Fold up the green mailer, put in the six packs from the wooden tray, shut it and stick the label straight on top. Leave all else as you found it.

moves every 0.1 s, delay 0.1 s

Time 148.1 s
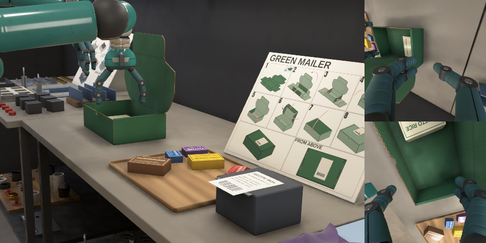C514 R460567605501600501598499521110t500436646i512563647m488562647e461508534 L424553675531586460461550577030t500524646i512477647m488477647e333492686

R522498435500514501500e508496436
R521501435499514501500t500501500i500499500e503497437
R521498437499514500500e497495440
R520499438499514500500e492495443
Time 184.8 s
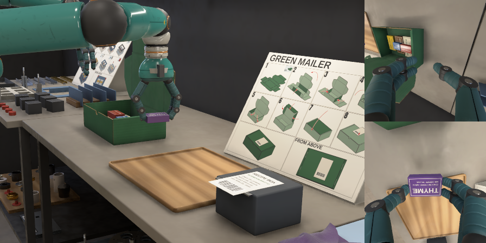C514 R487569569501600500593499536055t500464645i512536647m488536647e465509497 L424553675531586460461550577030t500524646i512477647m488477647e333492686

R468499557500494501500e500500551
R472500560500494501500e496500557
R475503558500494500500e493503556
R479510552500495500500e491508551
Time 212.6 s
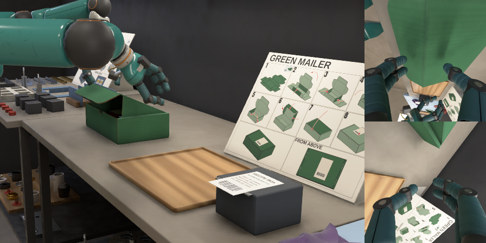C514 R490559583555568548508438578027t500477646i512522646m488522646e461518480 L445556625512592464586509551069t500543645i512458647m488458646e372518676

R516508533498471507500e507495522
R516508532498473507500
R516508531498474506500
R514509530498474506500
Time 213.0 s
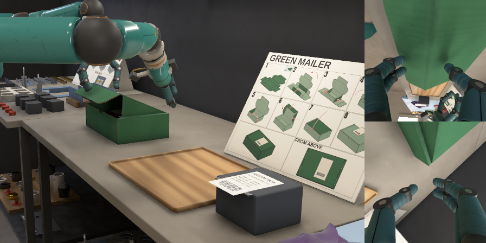C514 R497563598522575563479441578027t500477646i512522646m488522646e464518489 L444558622518593467586502551072t500545645i512456647m488456646e370520677

R511508528498476506500
R508507524499480505500
R507508521499483504500
R506509520498485503500
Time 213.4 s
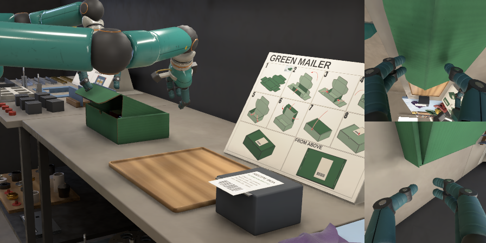C514 R501566609495577563461440570027t500477646i512522646m488522646e466525510 L445559622518593467586502551072t500545645i512456647m488456646e370520677

R500512522499490501500
R494516524
R491518524
R489518524
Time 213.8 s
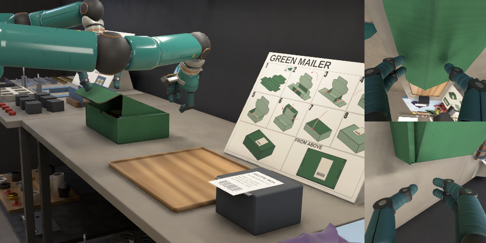C514 R501571619480577560451439562027t500477646i512522646m488522646e463527529 L444559622517593467586502551072t500545645i512456647m488456646e370520677

R488520523
R488519522
R489513515500500500500
R489507505e500501497
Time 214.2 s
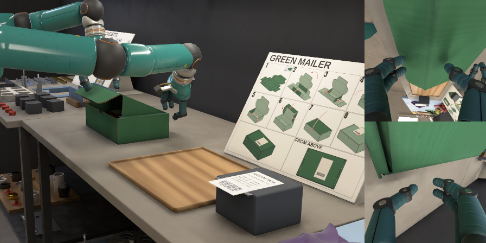C514 R496580631480578560451439562027t500477646i512522646m488522646e459531538 L444559622517593467586502551072t500545645i512456647m488456646e370520677

R489505500e503501490
R490504499e503502490 L500501499500500499500t500499500m500501500
R494504500e502503494 L500505500503500495500t500496500i500503500m500503500
L500506501506499491500t500497500
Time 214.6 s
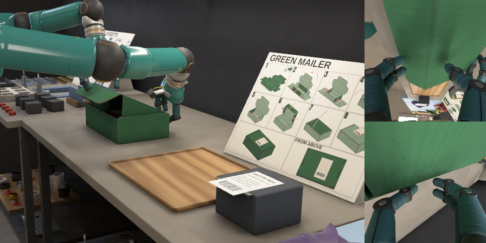C514 R491583632481578560450439562027t500477646i512522646m488522646e459532536 L444559622518593467586501551072t500545645i512456647m488456646e370520677

R499500500 L500507500507499488500t500496500i500503500m500503500
L500506500507500487500t500491499i500508499m500507499
L501505501507500488500t500484498i500513499m500512499e490498506
L502503502507500489500t500484498i500515499m500513499
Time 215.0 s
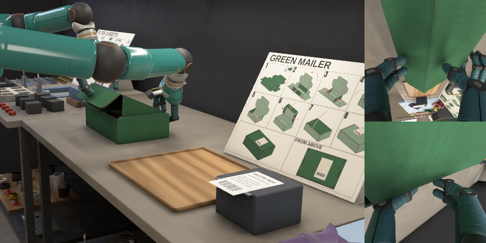C514 R490583632481578560450439562027t500477646i512522646m488522646e460533535 L445561622533591476584482551063t500539645i512459646m488460646e366521679

L503502502506500490500t500504501i500502501m500499501
L503503502506500490500t500507502i500501501m500497501
L503503502506500490500
L503502502506500491500t500499500i500501500m500501500
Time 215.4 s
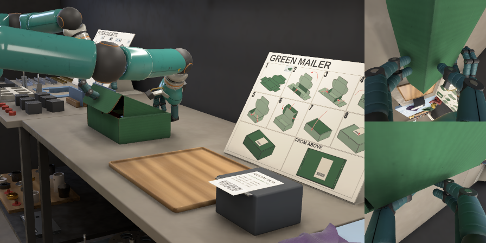C514 R490583632480578560450439562027t500477646i512522646m488522646e460533535 L446562623546587484581467549048t500531645i512465647m488468646e363520681

L504501502505500491500t500495499i500505499m500503500
L504501502505500491500t500493499i500506499m500505500
L503502502505500492500i500506499
L503501502505500492500
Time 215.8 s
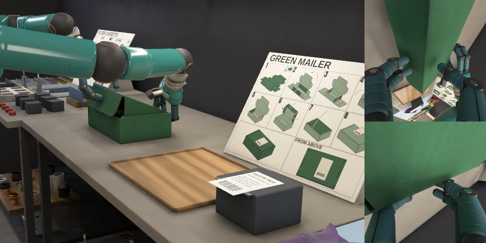C514 R490583632481578560451439562027t500477646i512522646m488522646e460533535 L447563624559580491575450544048t500531645i512463647m488468647e361522682

L503501502505500492500
L503502502504500493500
L503501502503500495500
Ri500501500 L503501502502500497500
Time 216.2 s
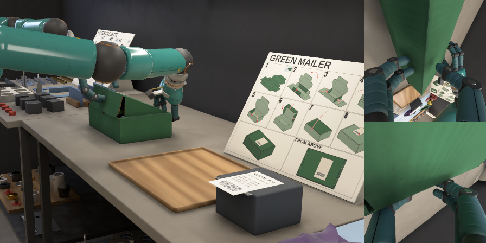C514 R490583632481578560451439562027t500477646i512521646m488522646e460533535 L448563624567574496569440541044t500528645i512463646m488471647e360524682

hold
hold
L504499503
L505496504
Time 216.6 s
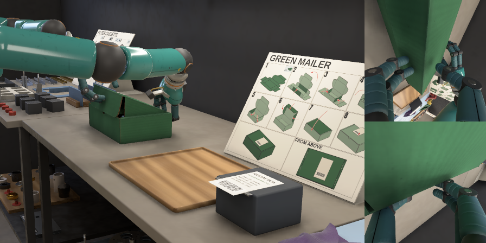C514 R490583632481578560451439562027t500477646i512521646m488522646e460533535 L448563624568573497568438540044t500528645i512462646m488471647e360524683

Ri500502501 L506493504
L506492503
hold
hold
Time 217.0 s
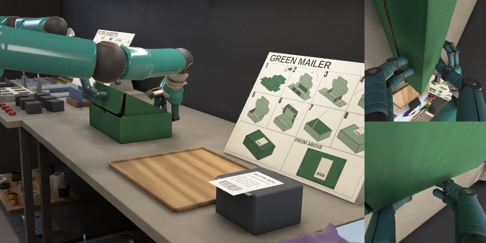C514 R491583632481577560451439562027t500477646i512521647m488522646e460533535 L449561625568573497568438540045t500528645i512462646m488470647e360523682

hold
L505502503497500506500
Ri500502500 L507503505494500513500
L508503505492500516500
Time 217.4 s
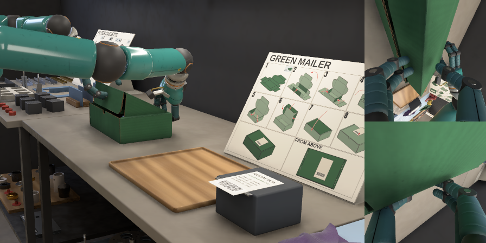C514 R491583632481577560451439562027t500477646i512521647m488522646e460533535 L450561625564577495571444542044t500528645i512463646m488470647e361522682

L509504506492500516500
L509504506492500516500
L508504505493500514500
Ri500503500 L505505503
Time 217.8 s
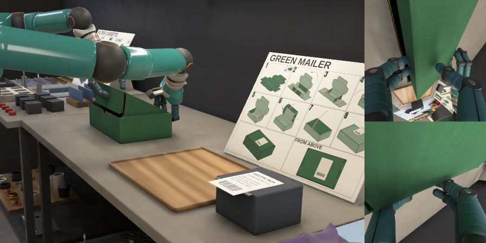C514 R491583632481578560451439563027t500477646i512522647m488522646e460533535 L453563627543589485582468547045t500528645i512464646m488467647e366519679

L501506501501500500500i500506499m500505499
L499508500503500496500t500498499m500506499
L499508500503500495500t500497499i500506500m500506499
L499508500503500495500t500497499i500506500m500506499
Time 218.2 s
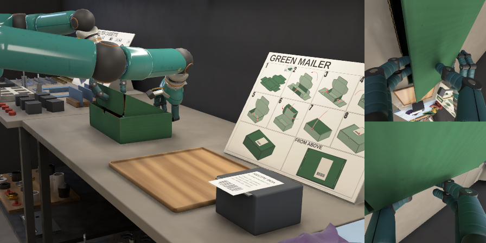C514 R491583632481578560451439563027t500477646i512522646m488522646e460533535 L453565627543589485583468546044t500527644i512465646m488468646e367520679

L499507500502500496500t500494499i500509500m500509499
L500505501501499497500t500493499i500510499m500510499
Lt500493499i500510499m500510499
Ri500503501 Lt500492498i500509498m500510498
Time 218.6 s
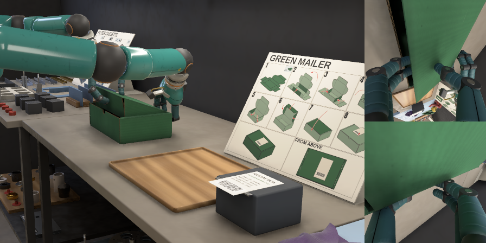C514 R491583632481578560451439562027t500477646i512522646m488522646e460533535 L452567627548587487581462546038t500525644i512469646m488470646e366522680

Lt500492498i500509498m500511498
L500501501500500501500t500492498i500508499
Ri500502501
Li500507499
